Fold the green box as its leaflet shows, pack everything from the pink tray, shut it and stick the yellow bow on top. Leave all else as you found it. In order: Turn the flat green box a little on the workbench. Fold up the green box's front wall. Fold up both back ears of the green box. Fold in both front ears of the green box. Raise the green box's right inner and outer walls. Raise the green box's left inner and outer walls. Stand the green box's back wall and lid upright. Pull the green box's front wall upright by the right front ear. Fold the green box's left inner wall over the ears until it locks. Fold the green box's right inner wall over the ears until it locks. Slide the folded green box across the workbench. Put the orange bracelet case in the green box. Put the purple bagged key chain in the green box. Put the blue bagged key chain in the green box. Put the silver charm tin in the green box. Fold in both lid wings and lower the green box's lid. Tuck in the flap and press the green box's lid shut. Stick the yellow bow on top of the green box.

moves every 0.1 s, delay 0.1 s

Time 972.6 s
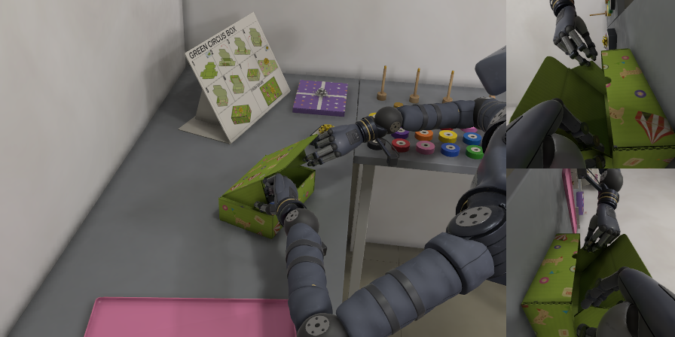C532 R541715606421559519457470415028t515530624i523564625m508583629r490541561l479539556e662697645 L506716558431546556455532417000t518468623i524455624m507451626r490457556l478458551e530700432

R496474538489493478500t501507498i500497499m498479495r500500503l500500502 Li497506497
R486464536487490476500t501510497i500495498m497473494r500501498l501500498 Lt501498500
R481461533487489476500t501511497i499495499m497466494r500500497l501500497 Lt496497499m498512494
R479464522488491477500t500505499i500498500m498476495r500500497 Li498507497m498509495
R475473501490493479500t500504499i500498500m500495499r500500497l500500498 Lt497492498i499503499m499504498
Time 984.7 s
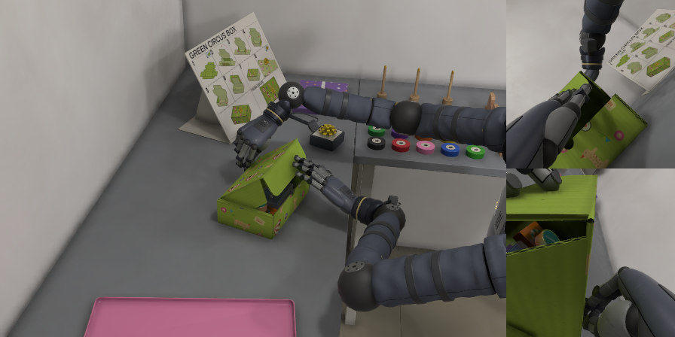C532 R495723606461592501447478418000t514543624i524551625m506553625r490542560l478541554e601694619 L537731579430563535546576454030t556396574i526359600m504343597r483356597l460377585e553709475

L506499496492500483500i499502501m500504505e496493498
L505499497492500485500i500501501m500506508r500501501
L504501497493500488500i502496496m500506507r500500501
L502502498495500492500i502495495m500506507
Lm500506508
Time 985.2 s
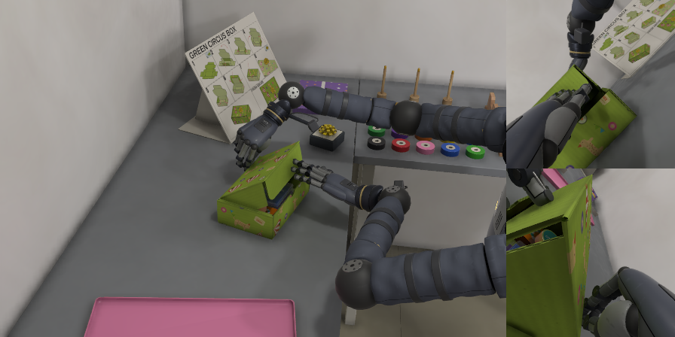C532 R495723606461592501447478418000t514543624i524551625m506553625r490542560l478541554e601694619 L541731577443577528559562448031t556396574i526359600m504341595r483355597l460377585e552707475

Lm501508510
hold
R501499499 Lm501509511
R503493498500499500500 Lm501510512
R506487496499498499500 Lm501511513
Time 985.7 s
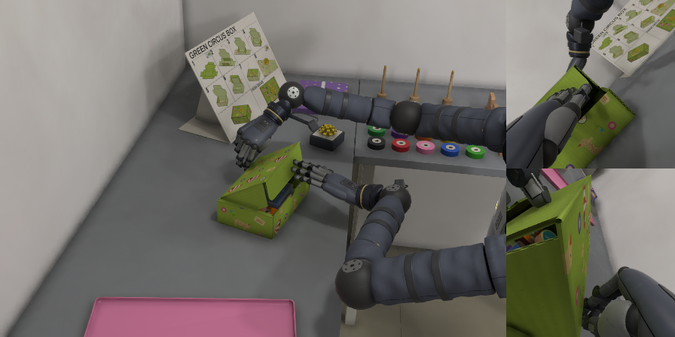C532 R495722606461592501447478418000t514543624i524551625m506553625r490542560l478541554e601694619 L541731577444578528559562448032t556396574i527357597m504342596r483355598l460377585e551707475

R511485494497496497500 Lm501512513
R514486493495496494500 Lm501513514
R516488493495497493500 Lm500511511
R516490493496498494500 Lm499508508
R516491492497499494500 Lm499507506
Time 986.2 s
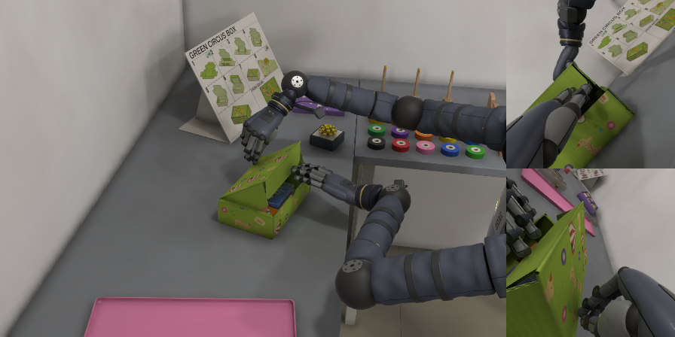C532 R502714602468595493449477417000t514543624i524550625m506553625r490542560l478541554e603691621 L541732577445579528559561447026t556396574i527356597m506354609r483355598l460377585e551707475

R514493493497499495500 L499501499499499497500m499503502
R509497495 L501500498498499495500m498500500
R505501497 L502501497497500494500
R503504498 L501503498m497498498
R503506498 L500506498499500497500m497496496
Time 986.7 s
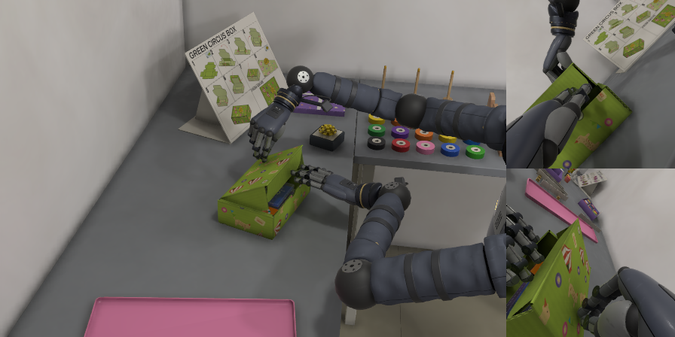C532 R506712600472596490449476417000t514543624i524550625m506552625r490542560l478541554e605691623 L542733576449582526562556446025t556396574i527356597m506356612r483355598l460377585e551708474

R503507498 L500508498m497495495
R503508498 L500508498m497494495
R503509499 L501506498m497496496
R503509499i500499500 L502504498m497495496
R503510499 L503502498m498494494
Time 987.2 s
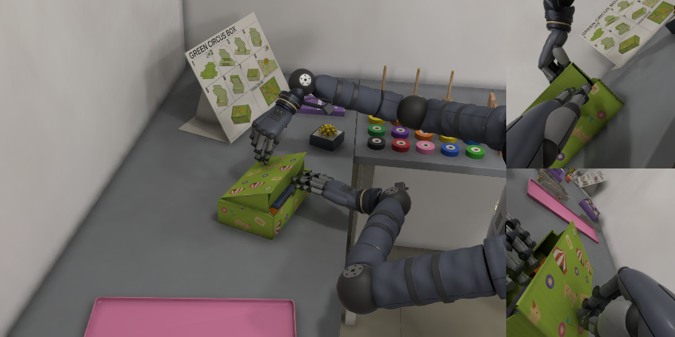C532 R507714599472595490449476418000t514543624i524550625m506552625r490542560l478541554e606693624 L543737575450583525563555445026t556396574i527356597m504355610r483355598l460377585e552710474

R503510499t501503499 L504500498m498493493e499498501
L502499498m499491491
Lm499491491
L499498500m499491489
Lm499491489
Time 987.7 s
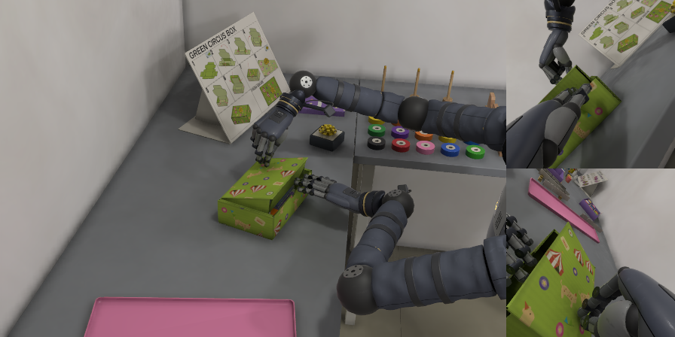C532 R508715599472595490449476418000t514543624i523550625m506552625r490542560l478541554e607693624 L545738574450583525564555445028t556396574i527356597m503350607r483355598l460377585e552710474

Lm499491488
R502507499 L501493497499500499500m500491488
R503510498t500504499 L510481487497502495500m500492488
R504513498 L512468476494505491500m500493490
R504514498 L501458468493509489500m499494491e481471469
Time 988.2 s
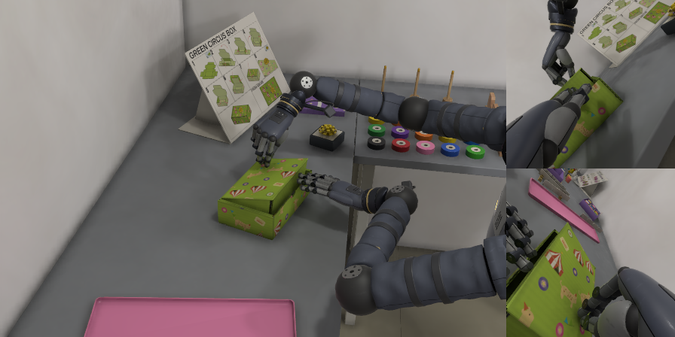C532 R508716599472595490449476418000t514543624i524550625m506552625r490542560l478541554e607694624 L548733571455586524565550443031t556396574i527357597m504344598r483355598l460377585e552709472

R501511499 L489455465492512488500m500499499e479462458
R501510499t501506498i500497499m500498499r500499501l501500501 L483453464491513488500m501503503e482459455
R500509500t502511496i499495498m500495498r500500499l501500500 L482453465491513488500m501504505e487460456
R500508500500500499500t503512495i498494497m500495497r500501498l500500498 L482454465492513488500e493462460
R499507499t503512496r500501497 L485459470493511489500
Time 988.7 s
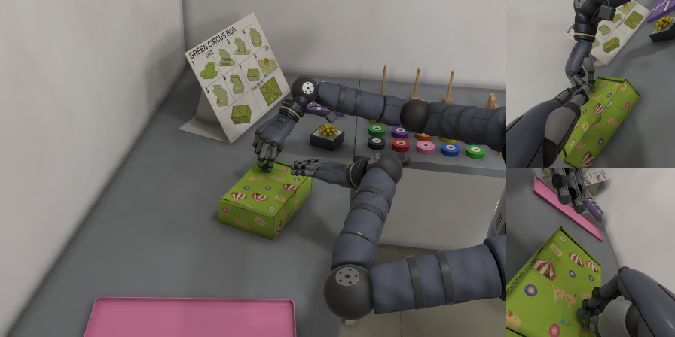C532 R509719599472596490449477417000t513545623i524549625m506553625r490541560l479541555e609695625 L542710552478596517558527423030t556396574i527356597m504346602r483355598l460377585e543691452

R499507499 L492477482496507493500m500499498
Rr499501498l500501498 L497493495m500499498
L499501501500500499500m500498497
L499501501
R499502499t503509496i498495498 L498501493500500500500m500497496
